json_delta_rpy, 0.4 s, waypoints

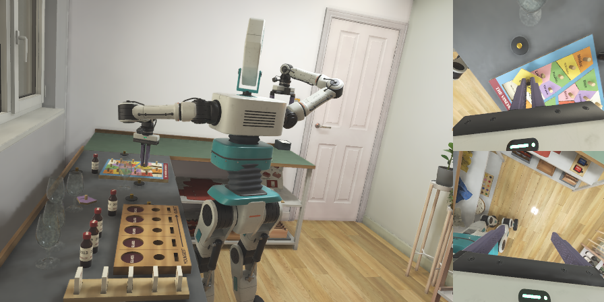R 282 -374 423, 0 0 -100, 0 -100 0, 128. L 437 357 86, 1 0 -100, 56 83 1, 11. Base. Camera -1316 864 614, 85 -49 -22, -47 -87 13

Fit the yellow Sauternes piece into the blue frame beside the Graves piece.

{"right": {"position": {"x": 0.1, "y": 0.0, "z": 0.0}}, "left": {"position": {"x": 6.1, "y": -62.3, "z": -9.2}, "rotation": {"roll": 0.1, "pitch": 0.0, "yaw": -18.3}, "grip": 0.00}}
